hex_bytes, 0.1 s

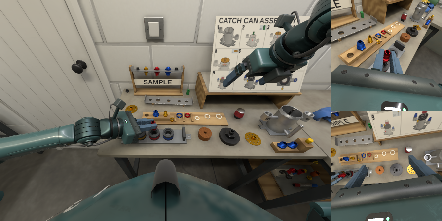R 249 211 331, -5 87 49, 100 0 9, 110. L -54 374 293, 78 43 45, 50 0 -87, 17. Base. Head 0 46. Camera 472, 0 72 70, 100 0 0

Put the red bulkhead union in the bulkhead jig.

8008008008008008000007D07FD8117FD80C7FAFFD800800800800800
